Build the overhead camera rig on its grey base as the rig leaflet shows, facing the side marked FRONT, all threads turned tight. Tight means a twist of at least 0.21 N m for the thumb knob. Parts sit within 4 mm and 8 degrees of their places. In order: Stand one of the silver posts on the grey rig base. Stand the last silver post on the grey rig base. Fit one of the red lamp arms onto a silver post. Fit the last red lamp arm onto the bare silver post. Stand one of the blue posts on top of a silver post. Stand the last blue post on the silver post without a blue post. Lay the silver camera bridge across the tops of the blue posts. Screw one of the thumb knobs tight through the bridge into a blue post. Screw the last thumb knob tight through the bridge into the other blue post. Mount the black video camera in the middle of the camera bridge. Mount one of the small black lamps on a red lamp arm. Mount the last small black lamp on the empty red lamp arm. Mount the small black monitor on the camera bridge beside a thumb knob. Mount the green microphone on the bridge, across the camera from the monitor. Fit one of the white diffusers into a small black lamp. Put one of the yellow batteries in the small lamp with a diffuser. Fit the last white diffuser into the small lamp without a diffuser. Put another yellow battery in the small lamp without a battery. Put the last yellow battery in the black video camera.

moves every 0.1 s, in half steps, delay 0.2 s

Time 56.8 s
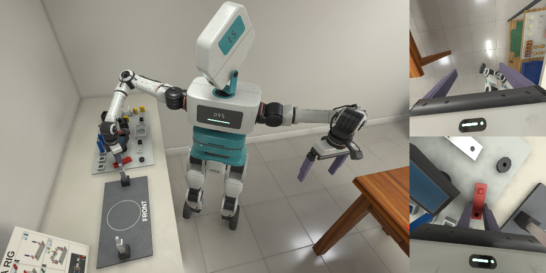C542 R393743452500600500560500420029e407644519 L619662378500600500404500473128e663628429

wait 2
R500476500e506506511
R499450499e515506519
R501426499e512502522
R500410500e512498519 Le500502500
R500404500e508502515
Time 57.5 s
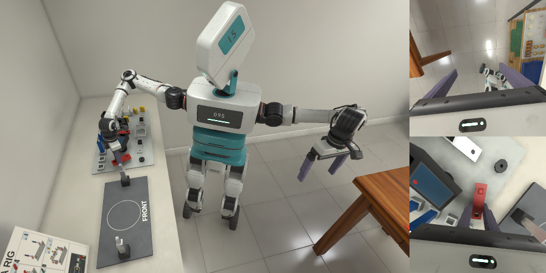C542 R392736452500600500560500420029e408645521 L619662378500600500404500473128e663628429

R503404497
R508406483
R512414465503504500500
R524432432503510500500
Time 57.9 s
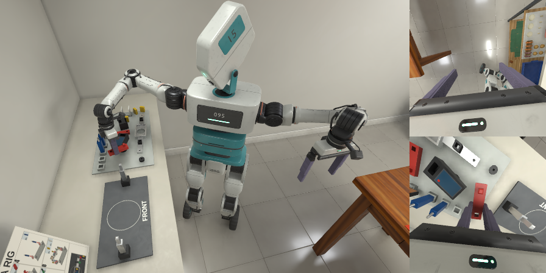C542 R393714452500600500560500420029e411645525 L619662378500600500404500473128e663628429

R536454403501516499500
R544472386500518500500
R547482380500518500500
R546486377499518499500
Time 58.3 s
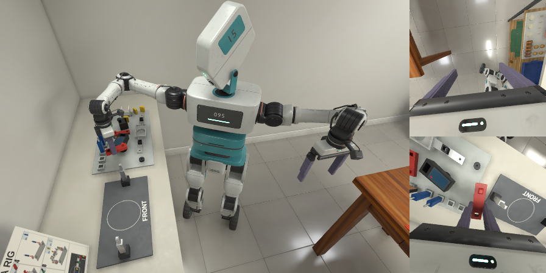C542 R399701435500600501552501415029e403644512 L619662378500600500404500473128e663628429

R546488377497518500500
R546488377499518501500
R545486379499518501500e505494372 Le499500499
R545486379497518500500e517488380
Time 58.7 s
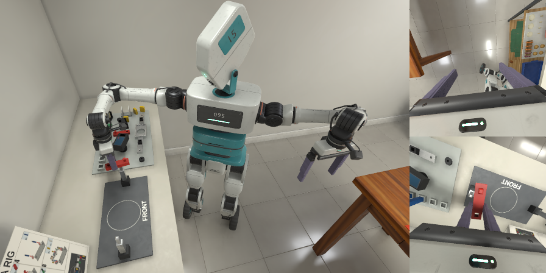C542 R409698408500600501540501408029e396644484 L619662378500600500404500473128e663628429

R545486379497518500500
R545488379497518500500
R545488382497518500500
R539492398499516501500
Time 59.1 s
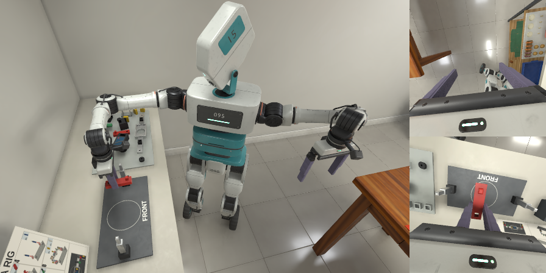C542 R420695381501600501526501404029e399643455 L619662378500600500404500473128e663628429

R529500418499512501500
R515514451
R503526479496502502500
R498520493
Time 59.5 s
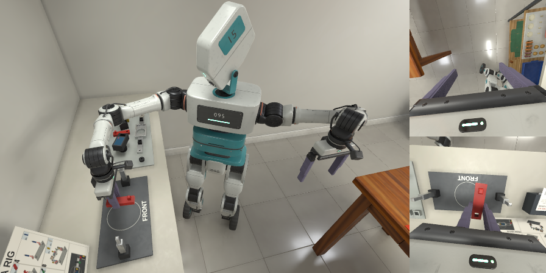C542 R428694360501600502516502401029e411641433 L619662378500600500404500473128e663628429

hold
hold
hold
B505500504
B517500516
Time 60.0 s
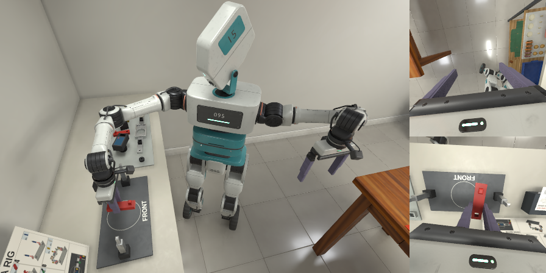C542 R428698359500600500515500401029e412642431 L619662378500600500404500473128e663628429

B530501530
R501504493503500500500 B536501536
L503502497 B530501530
R501498501 B516500516
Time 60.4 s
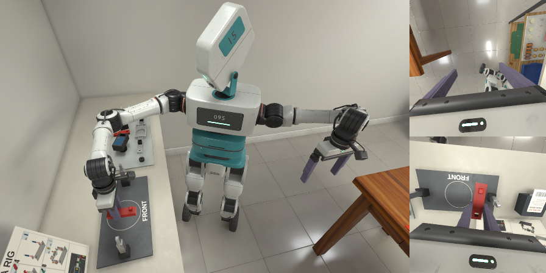C542 R432697348500600499520499402029e413642419 L622662376500600500405500468128e664628428

R498496507 L498496507
hold
hold
hold
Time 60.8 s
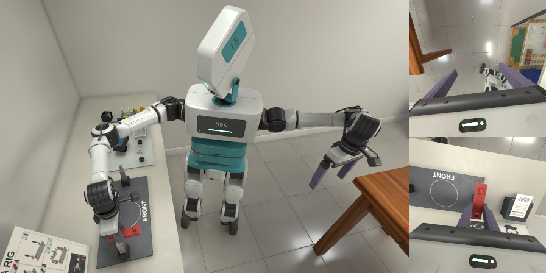C542 R439698333500600501526501403029e415642403 L626662372500600500407500463128e665628427

hold
hold
hold
hold
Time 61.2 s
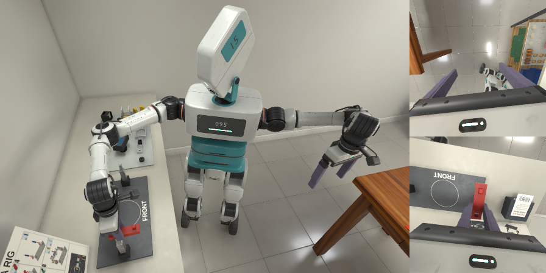C542 R439698334500600501525500403029e415643404 L626662373500600500407500463128e665628428

hold
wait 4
R501512501
R503524503
R503524503
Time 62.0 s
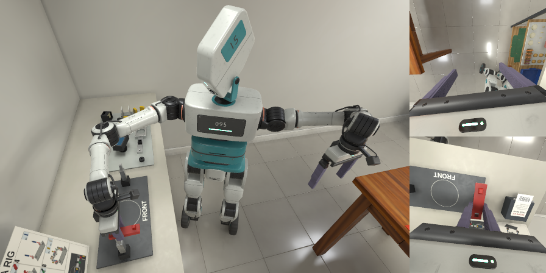C542 R439698334500600500526500403029e415643404 L626662373500600500407500463128e665628428

R501516501
R501514501
R500514500
R500514500
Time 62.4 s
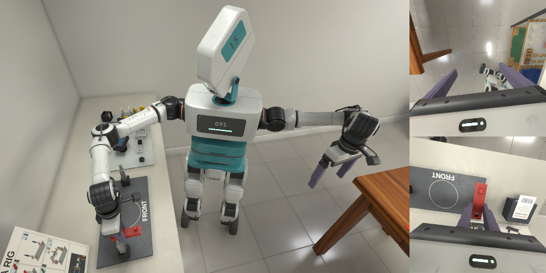C542 R439702334500600501526500403029e414645404 L626662373500600500407500463128e665628428

R500512500
R500508500
hold
hold
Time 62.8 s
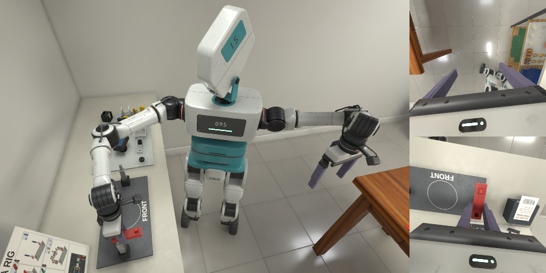C542 R439705334500600501526500403029e414646404 L626662373500600500407500463128e665628428

hold
R500512500
R500526500
R500534500
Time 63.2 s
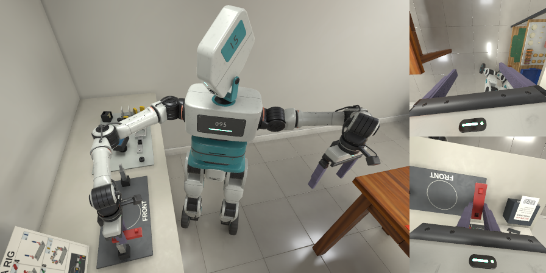C542 R439706334500600500526500403029e414646404 L626662373500600500407500463128e665628428

R500530500
R500524500
R500518500
hold
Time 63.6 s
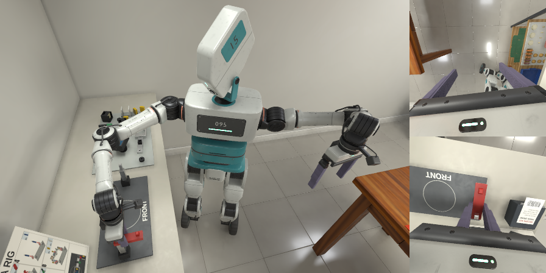C542 R439713334500600501526501403029e414649405 L626662373500600500407500463128e665628428

hold
R499504501500500500517
hold
hold
hold
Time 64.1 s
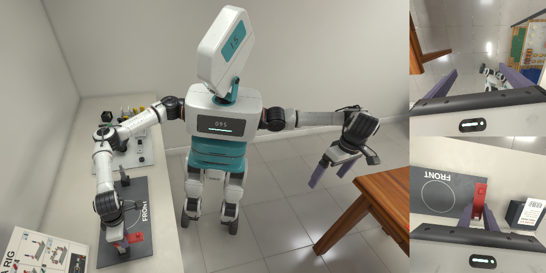C542 R439714334500600500526500403029e414650405 L626662373500600500407500463128e665628428

R500502500
hold
R501496499
R500480500
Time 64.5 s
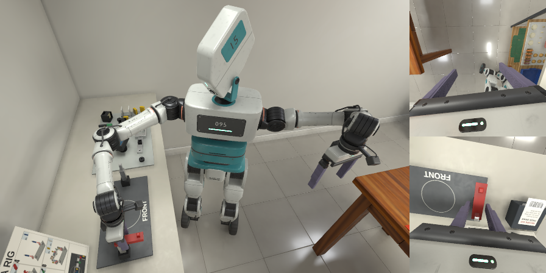C542 R439715334500600500525500403046e414650405 L626662373500600500407500463128e665628428

R497458503
R488442513500496500500
R477438528500490500495
R456456553500484500500
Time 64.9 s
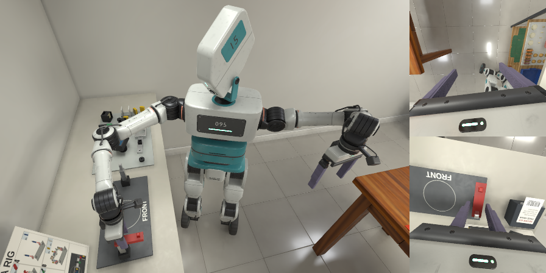C542 R439710334500600500526500403046e414648405 L626662373500600500407500463128e665628428

R436478576500480500500
R426490588501476499500
R425494591501474499500
R430496584500474500500
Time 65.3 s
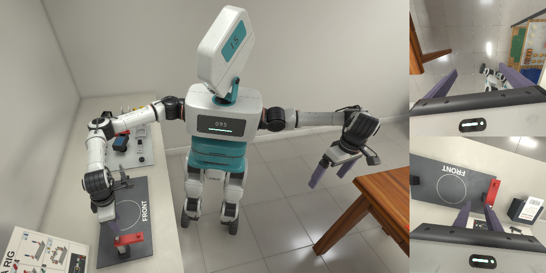C542 R430700345500600499536500407041e405645416 L626662373500600500407500463128e665628428

R439496573501478501500
R456498553503484500500
R473498532503490500500
R488500516
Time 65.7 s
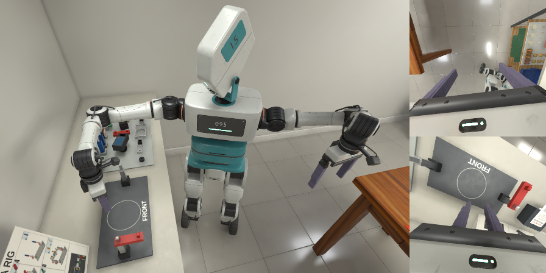C542 R414699364500600499553499415041e396645436 L626662373500600500407500463128e665628428

R497500505
hold
hold
B500500499
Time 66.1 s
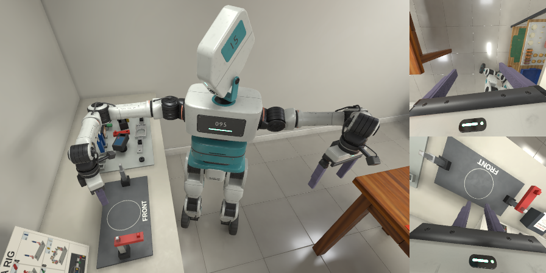C542 R410699369500600500557500418041e395645441 L626662373500600500407500463128e665628428

B498500493
B496500482
B493500469
R497500503 L497498500 B491500457
R497500503 B489501447
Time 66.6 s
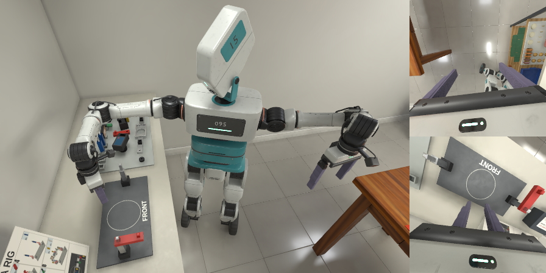C542 R408699372499600500555501416041e395645445 L624662371500600500406500465128e664628425

L499500499 B487501438
B486501432
R499500502 B485501428
R499500502 B485501427
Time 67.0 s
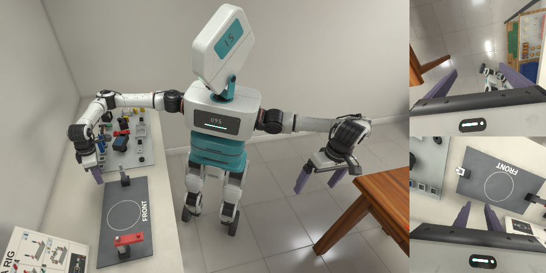C542 R396699398500600500541501409041e394645472 L609662362500600500402500480128e657628409

B485501428
B485501431
B487501436
B489501444
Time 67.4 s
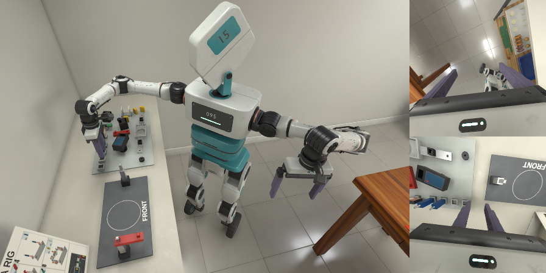C542 R386699437500600500519500402041e401645509 L586662354500600500400500503128e643627389

B490500453
R501500498 B492500464
R501500498 L502500501 B495500477
B498500490
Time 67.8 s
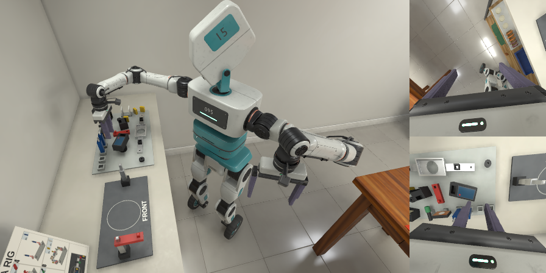C542 R385699468500600500502500400041e413645537 L567662352500600500402500520128e629627376

R501500496 L502502498
hold
R500500500
hold
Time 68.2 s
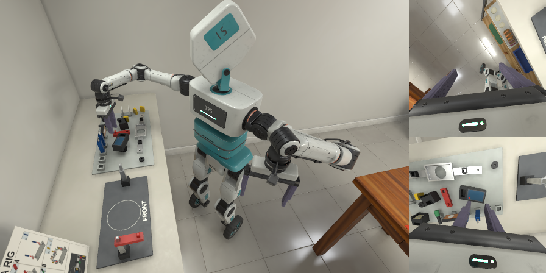C542 R386699476500600500497500400041e416645543 L562662352500600500403500525128e626628373

hold
R499504514500496500500
R497512532500492500500
R496520556498488500500
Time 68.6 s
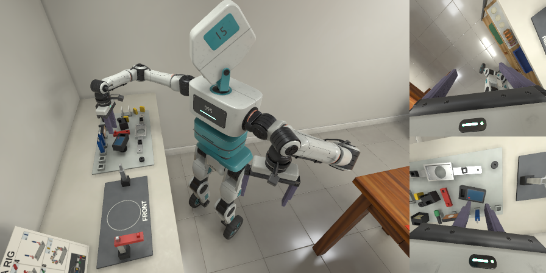C542 R386699476500600500498500400041e416645543 L562662352500600500403500525128e626628373

R493526578498482500500
R493532599500478500500
R493536609500476500500
R493536609500476500500
